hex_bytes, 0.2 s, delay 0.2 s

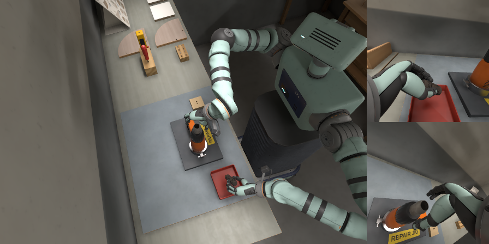R -14 799 405, 0 100 -1, -92 0 38, 69, tips 11 -1 104, 18 81 106, 4 80 105. L 121 944 212, -44 64 63, 82 0 57, 16, tips 13 -24 104, 17 -51 105, 3 -54 106. Base. Camera 1894, -8 88 47, 100 9 0

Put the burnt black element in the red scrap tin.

6AF86A7847409507A12EF8008008008008008008008008007687F6852800800800FDF800800800800800800800800800800800800
